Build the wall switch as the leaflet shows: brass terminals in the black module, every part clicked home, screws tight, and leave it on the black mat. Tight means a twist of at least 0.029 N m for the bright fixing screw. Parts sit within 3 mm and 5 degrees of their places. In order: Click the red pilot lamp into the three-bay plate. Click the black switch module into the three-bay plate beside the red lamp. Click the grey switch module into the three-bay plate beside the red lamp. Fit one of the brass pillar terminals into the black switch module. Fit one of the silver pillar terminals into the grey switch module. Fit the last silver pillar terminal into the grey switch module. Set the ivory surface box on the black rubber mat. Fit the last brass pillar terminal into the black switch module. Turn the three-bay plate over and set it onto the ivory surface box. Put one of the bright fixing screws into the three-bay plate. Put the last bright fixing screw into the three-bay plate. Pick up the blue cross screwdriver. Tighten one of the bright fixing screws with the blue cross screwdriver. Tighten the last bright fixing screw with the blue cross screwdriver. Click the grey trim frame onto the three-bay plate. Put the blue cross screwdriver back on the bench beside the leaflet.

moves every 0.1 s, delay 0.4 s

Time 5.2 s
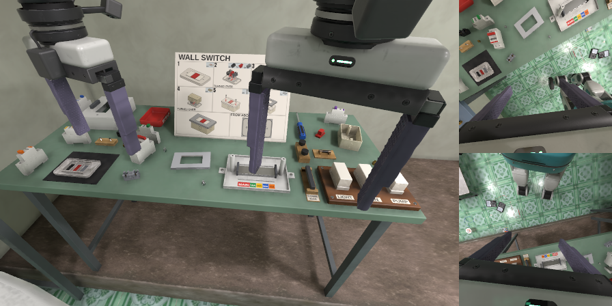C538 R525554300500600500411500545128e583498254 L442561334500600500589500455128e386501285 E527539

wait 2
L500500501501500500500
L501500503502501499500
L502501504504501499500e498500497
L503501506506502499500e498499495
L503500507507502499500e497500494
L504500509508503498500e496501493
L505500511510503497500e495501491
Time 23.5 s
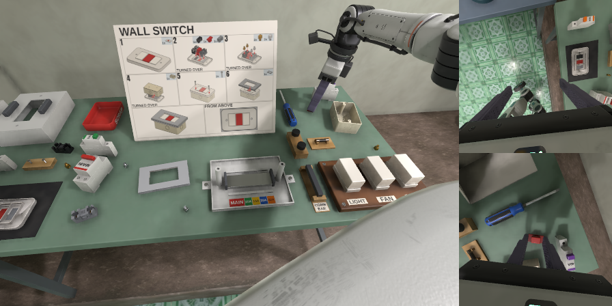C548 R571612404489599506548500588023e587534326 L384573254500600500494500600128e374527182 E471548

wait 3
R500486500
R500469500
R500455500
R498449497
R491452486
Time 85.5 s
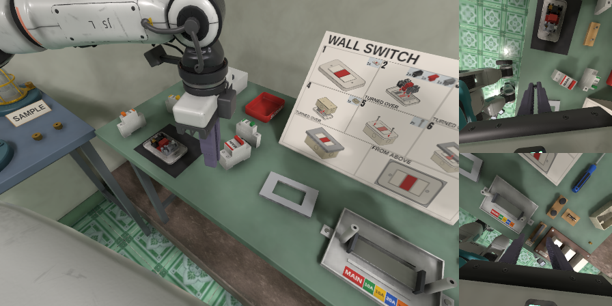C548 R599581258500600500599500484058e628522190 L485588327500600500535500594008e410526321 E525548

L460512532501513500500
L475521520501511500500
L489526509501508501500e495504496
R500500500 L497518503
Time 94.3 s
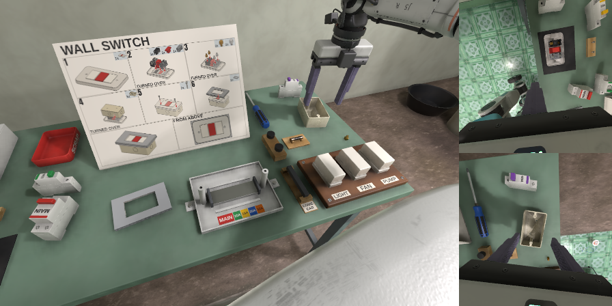C548 R570598389500600500600500505085e597525319 L400581252500600500472500596000e373529183 E471548

hold
R495507506
R492515512501501500500
R493518511
R496517506
R498517502
R500516501
R500510500
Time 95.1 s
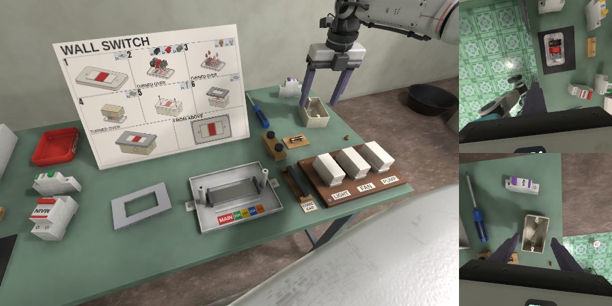C548 R568603392500600500600500505085e593527322 L400581252500600500472500596000e374529183 E471548

R500503500
hold
R500500500500500500475
R500500500
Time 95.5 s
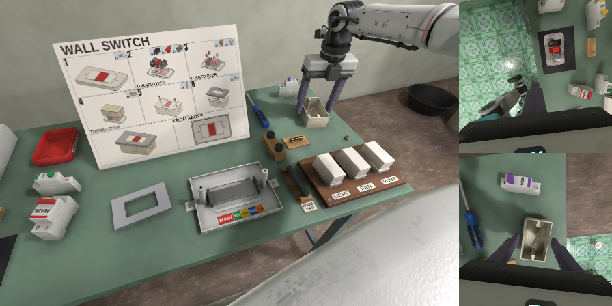C548 R567610393500600500600500505085e592529323 L400581252500600500472500596000e373529183 E471548

hold
hold
hold
hold
hold
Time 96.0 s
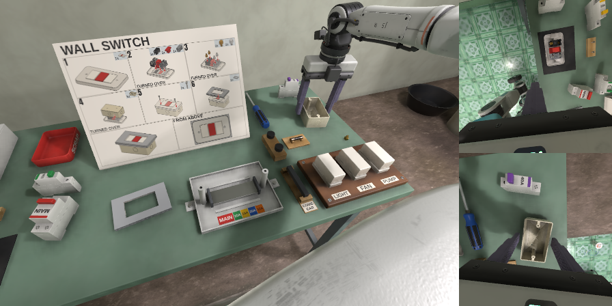C548 R567610393500600500600500505065e592529323 L400581252500600500472500596000e373529183 E471548

hold
R500486500
R500471500
R500457500
R499450497e500480497
R494451487
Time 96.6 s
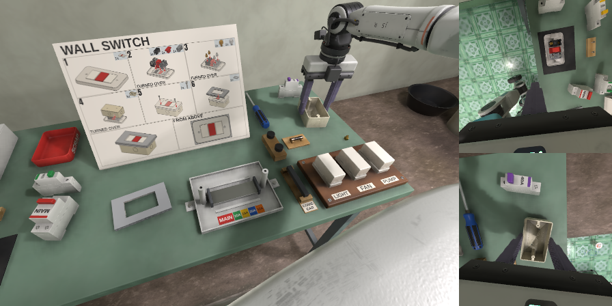C548 R567608393500600500600500505065e592529323 L400581252500600500472500596000e373529183 E471548

R487459474
R482476461
R478491452
R477498451
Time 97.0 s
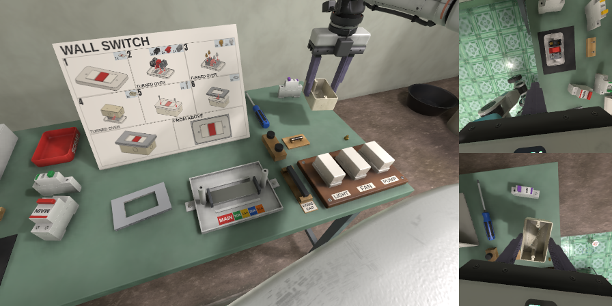C548 R566587391500600501600500505065e594521320 L400581252500600500472500596000e373529183 E471548

R478500455
R482501464
R487501473
R493501485
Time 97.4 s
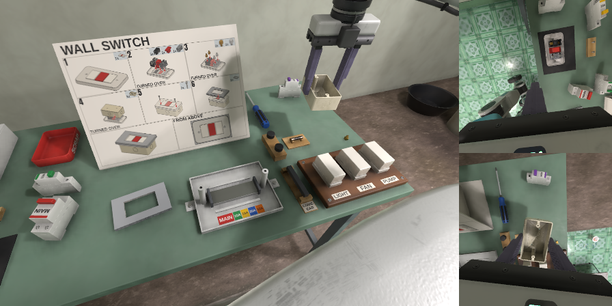C548 R557581372500600502600500505065e604521313 L400581252500600500472500596000e373529183 E471548

hold
hold
hold
hold
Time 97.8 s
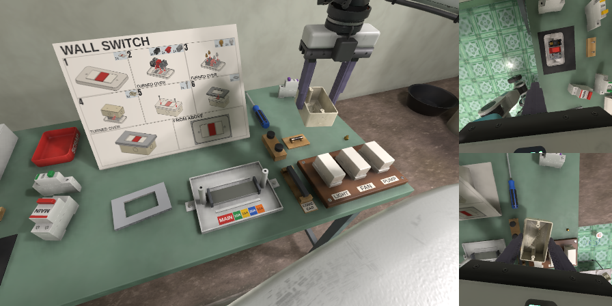C548 R551581360500600501600500505065e608523311 L400581252500600500472500596000e373529183 E471548

B500500497
B500500491
R500500500 B500500483
B500500476
L501500501 B500500470
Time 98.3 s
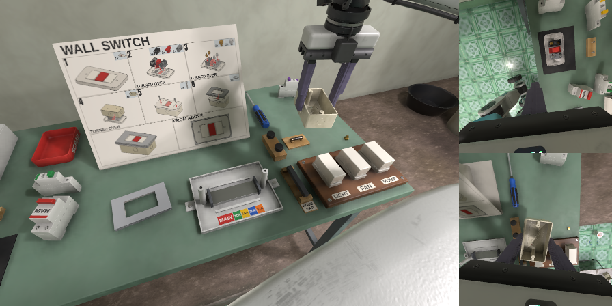C548 R551581360500600500600500505065e608523310 L400581252500600500472500596000e373529184 E471548

B500500464
R501500500 B500500458
B500500452
B500500447
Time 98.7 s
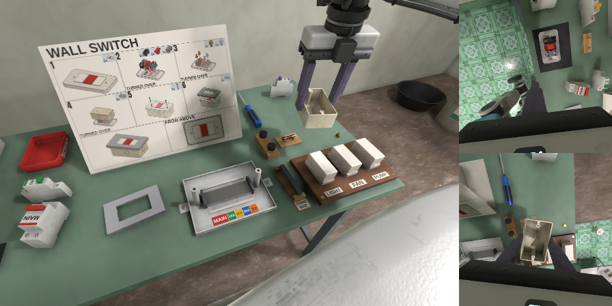C548 R551581360500600500600500505065e608523311 L400581252500600500472500596000e373529184 E471548

B500500441
R501500499 B500500436
B500500432
L500500501 B500500429
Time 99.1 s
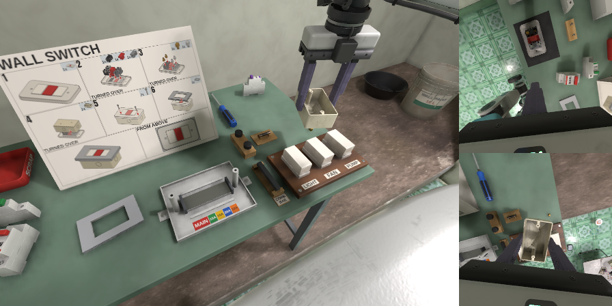C548 R552581360500600500600500505065e608523310 L400581252500600500472500596000e373529184 E471548

B500500426
B500500423
B500500420
B500500418
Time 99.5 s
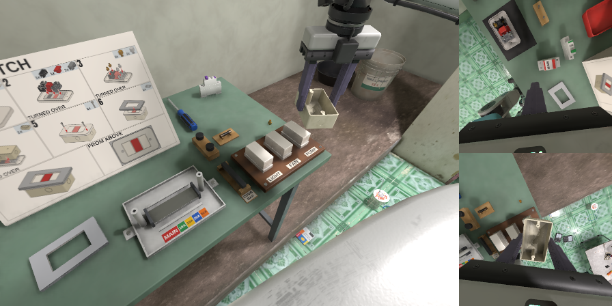C548 R552581360500600500600500505065e611523307 L400581252500600500472500596000e373529188 E471548

B500500417
B500500417
B500500417
B500500417
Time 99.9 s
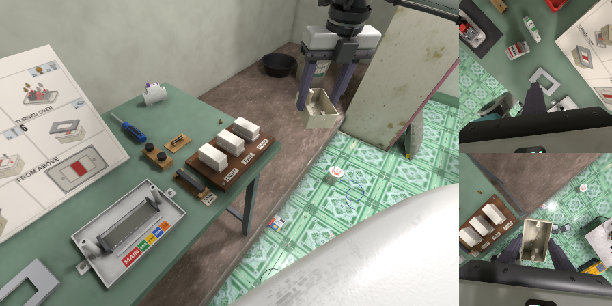C548 R552581360500600500600500505065e611523307 L400581253500600500472500596000e372529188 E471548

B500500418
B500500419
B500500422
B500500425
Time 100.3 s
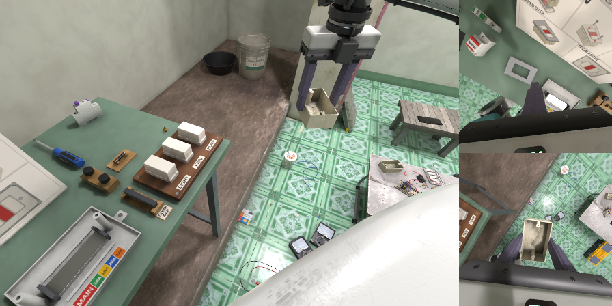C548 R552581360500600500600500505065e611523307 L400581253500600500472500596000e372529188 E471548

B500500428
B500500431
B500500435
B500500440
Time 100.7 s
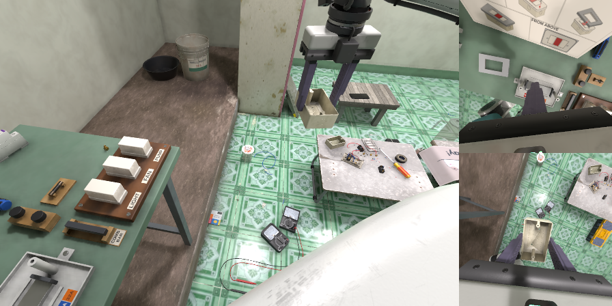C548 R552581360500600500600500505065e611523307 L400581253500600500472500596000e372529188 E471548

B500500445
R499499500 L500500499 B500500451
B500500456
B500500462
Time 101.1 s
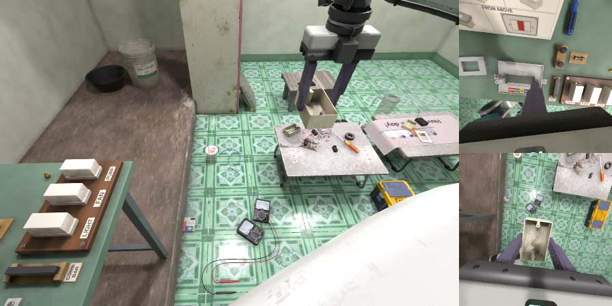C548 R552581360500600500600500505065e608523310 L400581253500600500472500596000e373529184 E471548

B500500469
B500500475
R499500500 B500500482
L499500499 B500500488
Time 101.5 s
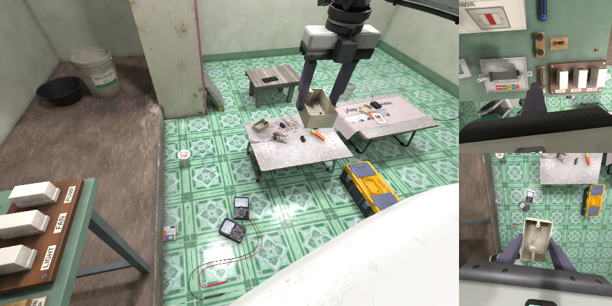C548 R552581360500600500600500505065e609523309 L400581252500600500472500596000e373529186 E471548

R499500500
hold
hold
hold
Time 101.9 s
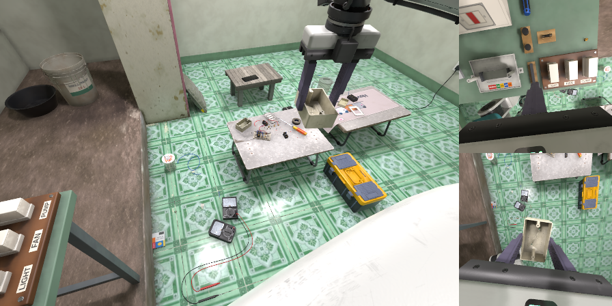C548 R551581360500600500600500505065e608523310 L400581252500600500472500596000e373529184 E471548

hold
E506500
E528500
E560500
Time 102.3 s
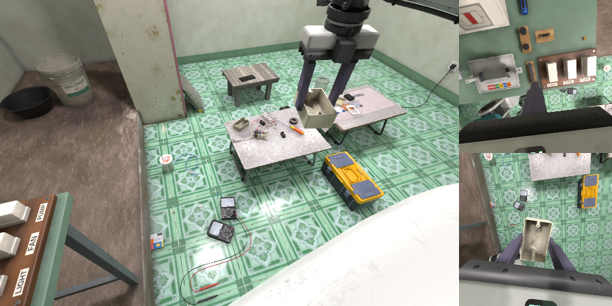C548 R551581360500600500600500505065e608523310 L400581252500600500472500596000e373529184 E471548

E594500
E618500
E628500
E622500
E601500
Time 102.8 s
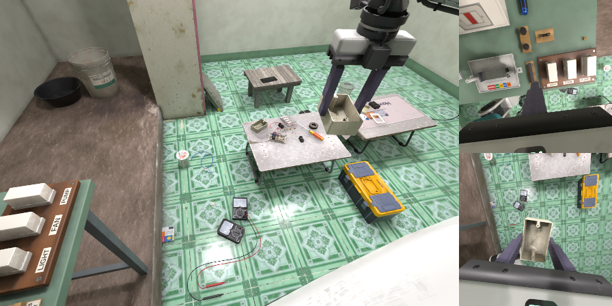C548 R584581341500600500597500477065e625523278 L409581279500600500499500600000e365529219 E487548

E567500
hold
hold
hold
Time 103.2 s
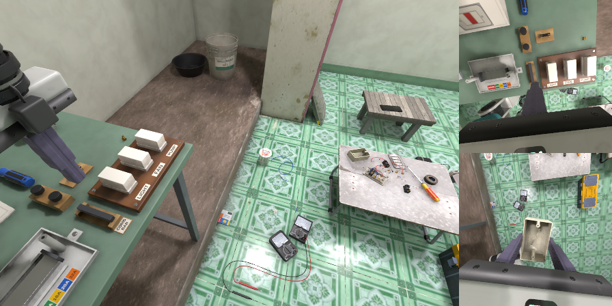C548 R627581286500600500574500433065e633523212 L444581316500600500548500588000e377529286 E516548

hold
hold
hold
L501502515500491500527
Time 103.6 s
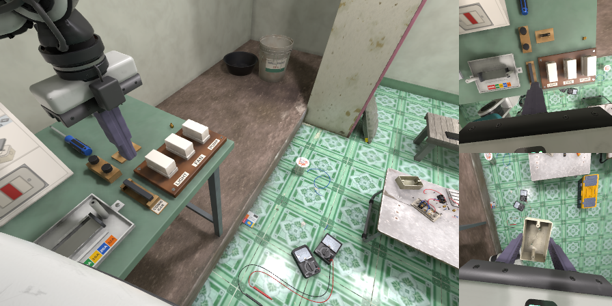C548 R632581276500600500569500427065e631523201 L451581321500600500554500584000e382529295 E521548

L502504531500481500500
L503506542500473500500
L503507548500469500500
L503507551500468500500
L503507552501467500500
L503507553501467500500e524495519
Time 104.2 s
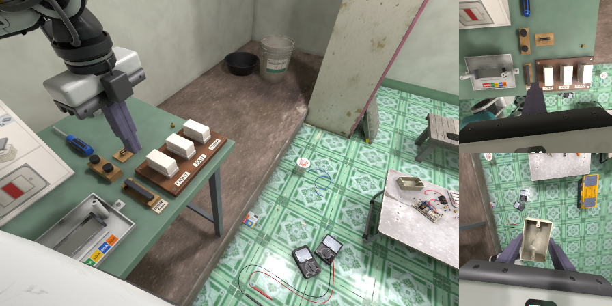C548 R632581276500600500569500427065e631523201 L452582332500600500532500595000e385529300 E521548

L503508552501467500500
L504509551502467500500
L503512547501467501500
L502521537501467501500
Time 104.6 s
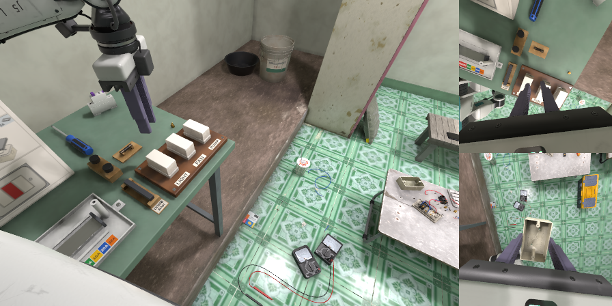C548 R632581276500600500569500427065e631523201 L453585352500600499489501599027e395528308 E521548

L502529525502468500500
L501532513502473500500
L500530505501479500500
L500518501501488500500
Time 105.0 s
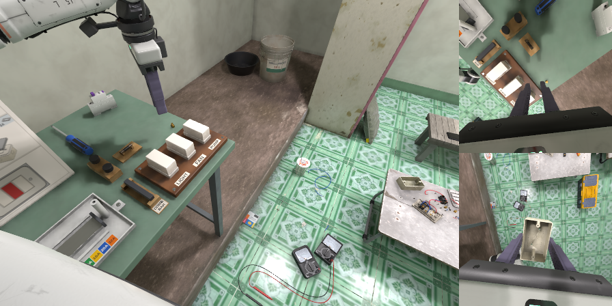C548 R631581276500600500569500427065e631523201 L454592374500600498438501578027e408529316 E521548

L500506500
hold
hold
hold
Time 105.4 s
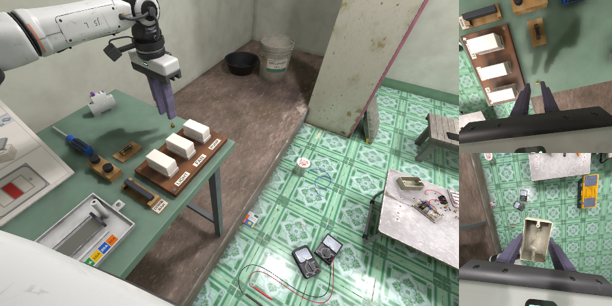C548 R632581276500600500569500427065e631523201 L454603377500600499417500555027e410533317 E521548

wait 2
L501510505500507500500
L502521509500513500500
L502524507500511500500
L500520503500505500500
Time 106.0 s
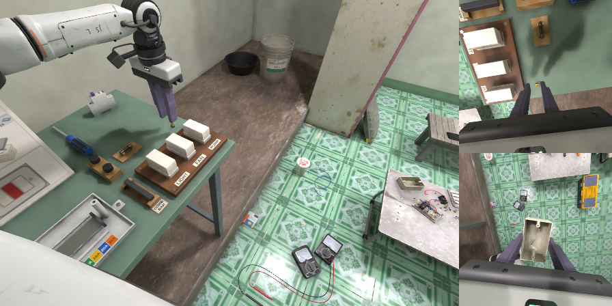C548 R632581276500600500569500427065e631523201 L454604377500600500416500554027e409534317 E521548

L500511501
hold
L500500500
L500500500500500500473
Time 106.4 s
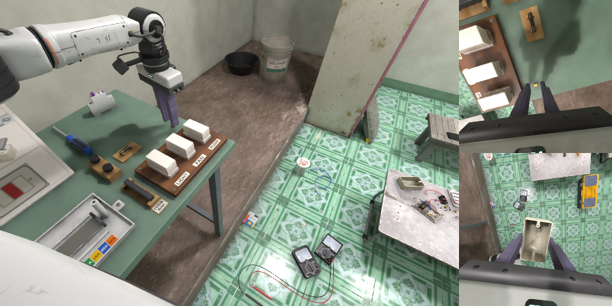C548 R631581276500600500569500427065e631523201 L455611380500600500425500566027e412537318 E521548

hold
hold
hold
hold
hold
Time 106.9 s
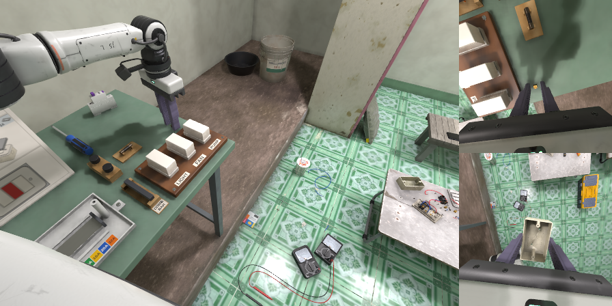C548 R632581276500600500569500427065e631523201 L455613380500600500425500566027e413538319 E521548

hold
hold
R486498496 L500485500
R473496493 L500468500
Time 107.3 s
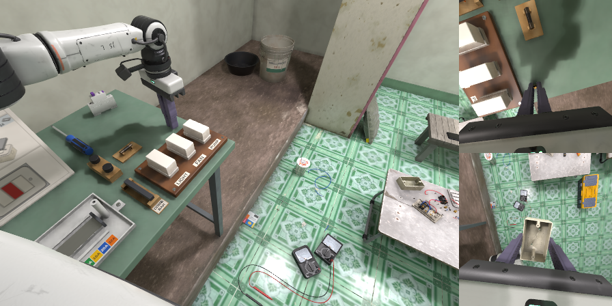C548 R632581276500600500569500427065e631523201 L455613380500600500425500566008e413538319 E521548

R469494491 L500452499
R473495492 L499445497
R484498496 L499443488e493473494
L499447476e485477490
L498457464e478486487
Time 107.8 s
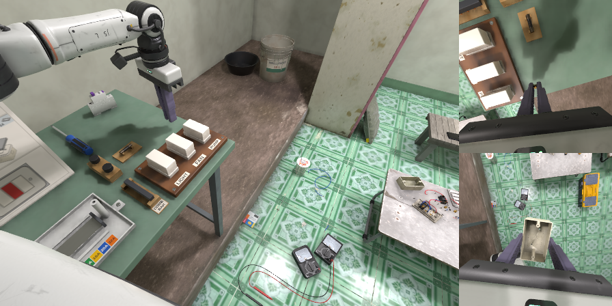C548 R622580274501600501569500427065e631523200 L455601380500600500425500566008e412533318 E521548

L497468458e476489485
L497477462e479493486
R500499500 L498483471
L499492484
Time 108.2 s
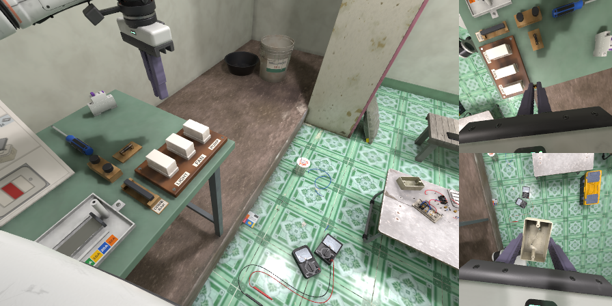C548 R618579273500600500569500427065e631523199 L454577368500600501425499566008e405524314 E521548

hold
R500500500 L500501499
hold
L500500500 B499500501
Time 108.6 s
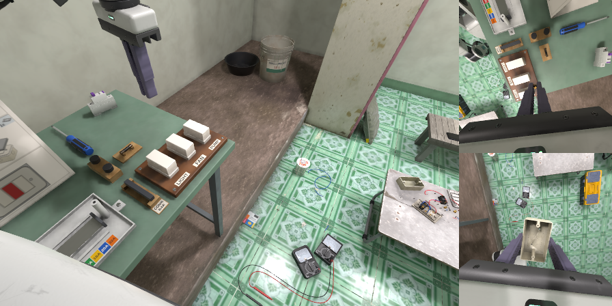C548 R618579273500600500569500427065e631523199 L453571358500600501425499566008e399522310 E521548

B495500507
B488500518
B478499532
L498499499 B469499544
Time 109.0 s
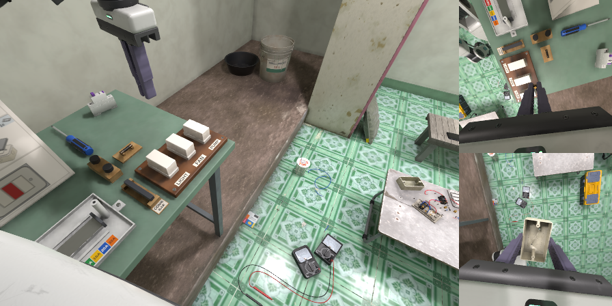C548 R618579272500600500569500427065e631523199 L453571358500600500425500566008e399522310 E521548

R499499500 L498499499 B462498555
L498500499 B457498563
L499500499 B453497569
R499499500 B450497573
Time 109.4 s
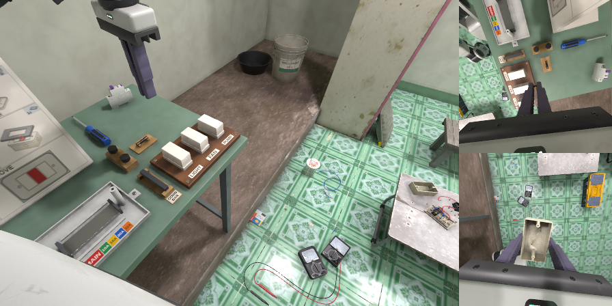C548 R618579272500600500569500427065e631523199 L453571358499600500425500566008e399522309 E521548

L500499499 B449496574
B450496573
B453497569
B457498563
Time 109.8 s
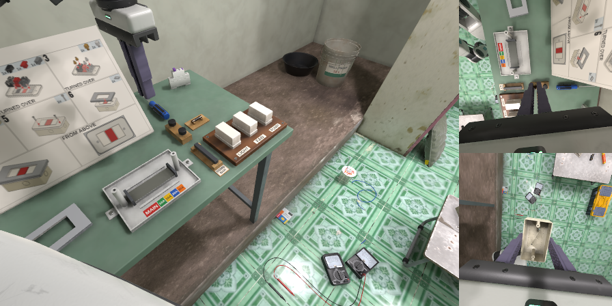C548 R618579273500600500569500427065e631523200 L453571358500600500425500566008e398522309 E521548

B463498555
R501500500 B470498545
L502500501 B478499533
R501501500 B486500520
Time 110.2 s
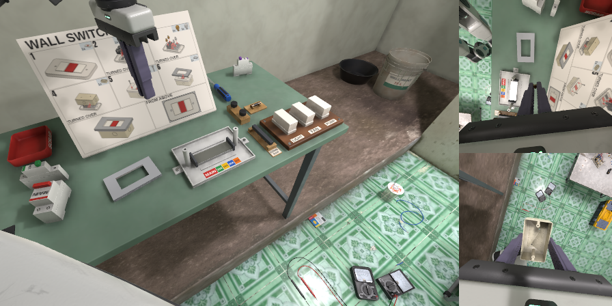C548 R618579273500600500569500427065e631523200 L453571358500600500425500566008e398522309 E521548

R501501500 B495500508
L502501501 B501500505
R501501500 B503500510
B503500519
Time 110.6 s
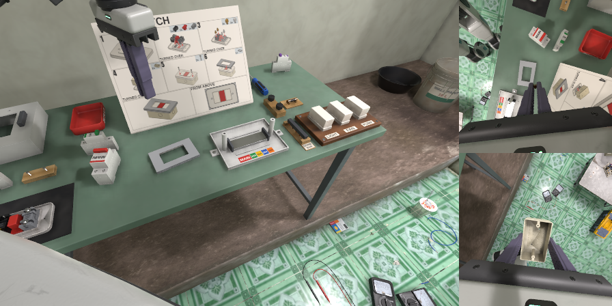C548 R618579273500600500569500427065e631523200 L453571358500600500425500566008e399522310 E521548

L498500500 B504500528
L498500500 B505500535
R500500501 L499500500 B506500542
B507501548
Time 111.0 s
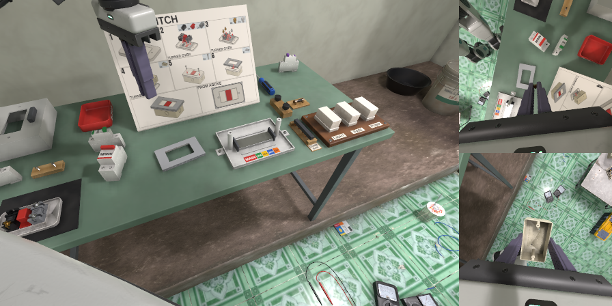C548 R618579273500600500569500427065e631523198 L453571358499600500425500566008e400522311 E521548

R499499501 B508501554
L499500500 B509501560
B510500565
B511500570
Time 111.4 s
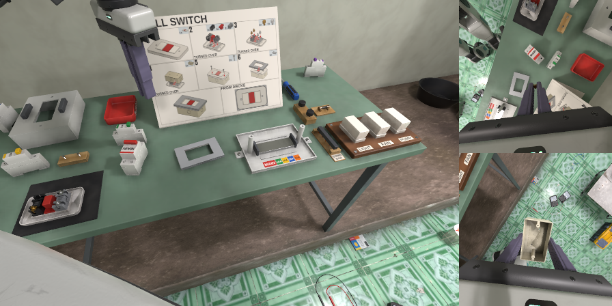C548 R618579273500600500569500427065e631523196 L453571358500600500425500566008e400522311 E521548

B512501574
B512501577
L499501500 B512501579
R500500500 B513501581
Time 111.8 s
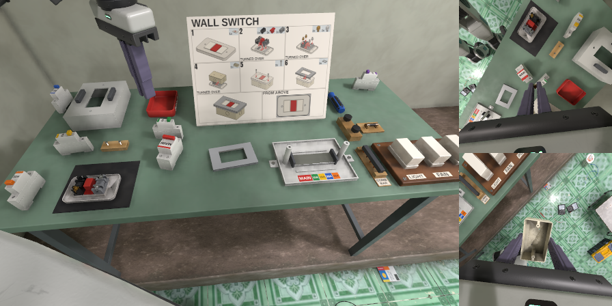C548 R618579273500600500569500427065e631523200 L453571358500600500425500566008e398522310 E521548

B513501582
B513501582
B513501582
B513501581
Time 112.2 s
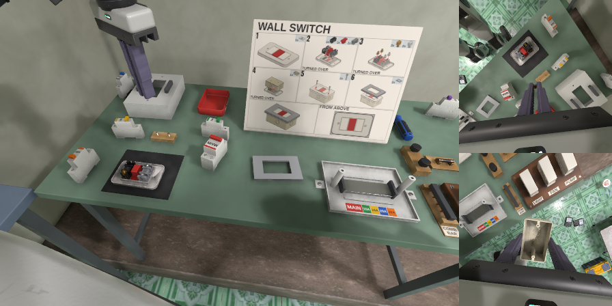C548 R618579273500600500569500427065e630523195 L453571358500600500425500566008e401522312 E521548

B512501579
B511501576
B511501573
B511500569
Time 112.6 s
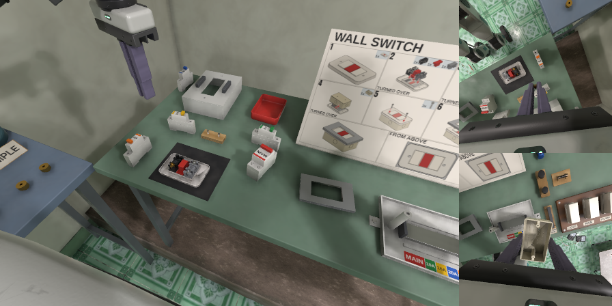C548 R618579273500600500569500427065e631523200 L453571358500600500425500566008e398522309 E521548

B510500564
B509501559
B509501553
L500500500 B508500547
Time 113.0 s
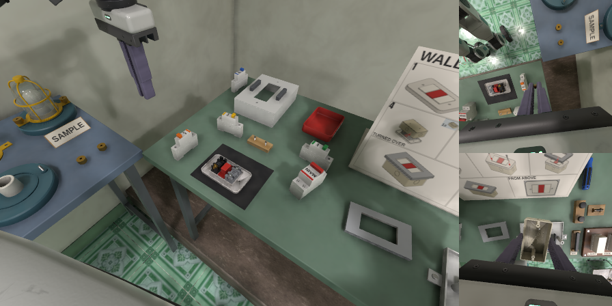C548 R618579273500600500569500427065e630523196 L453571358500600500425500566008e400522311 E521548

B506500541
R501500499 L501499500 B505500534
R500499499 B504500526
B503500518
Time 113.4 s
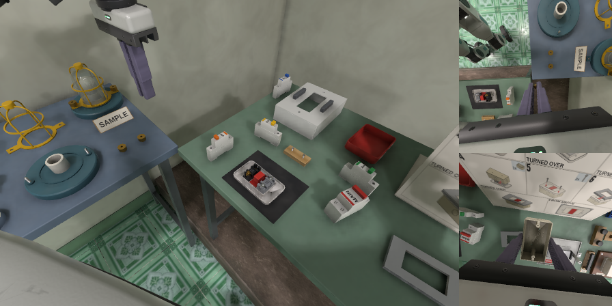C548 R618579273500600500569500427065e631523200 L453571358500600500425500566008e398522309 E521548

R500500499 L501500500 B502500511
R500500498 L501500500
hold
hold
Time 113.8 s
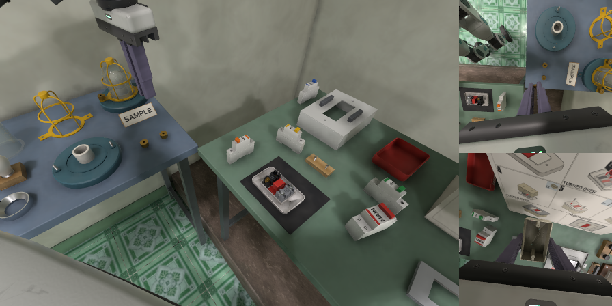C548 R618579273500600500569500427065e631523199 L453571358500600500425500566008e398522309 E521548

hold
L500500500
hold
hold
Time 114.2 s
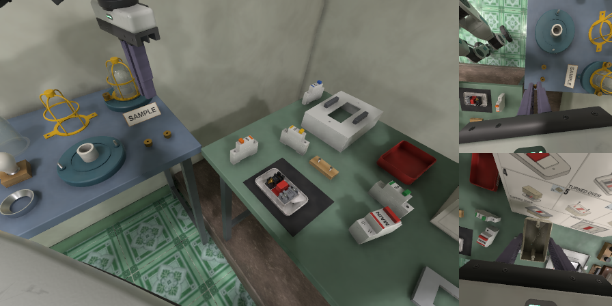C548 R618579272500600500569500427065e631523199 L453571358500600500425500566008e399522310 E521548

L513503495500494500500
L528507489500487500500
L541510484500482500500
L548511481500479500500
L553512479500477500500
L554513478500476499500
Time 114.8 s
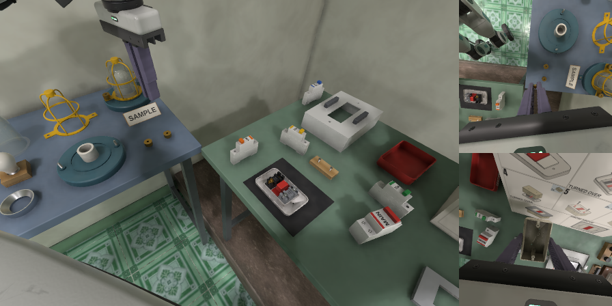C548 R618579272500600500569500427065e631523199 L459572356500600500419500558008e401522311 E521548

L555513478500475499500e536496513
L555513478500475499500e539494511
L555512479500475499500
L554512479500475499500
